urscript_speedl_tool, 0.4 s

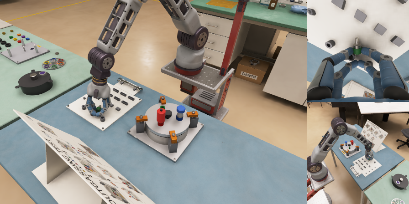R -234 637 689, -18 98 -10, 98 17 -10, 16, tips 19 -17 146, 18 15 146, -18 6 145, -18 -6 146. Base. Camera 665, 2 64 77, 100 -2 0

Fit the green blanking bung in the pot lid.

speedl(in_tool([-0.004, -0.001, -0.023, 0.01, 0.02, 0.09]), a=5)
rq_move(251)
set_thumb([0.000, -0.006, 0.001])
set_index([0.000, 0.005, 0.002])
set_middle([0.000, 0.007, 0.004])
set_ring([0.000, -0.004, 0.002])
set_base([0.000, 0.000, 0.000])
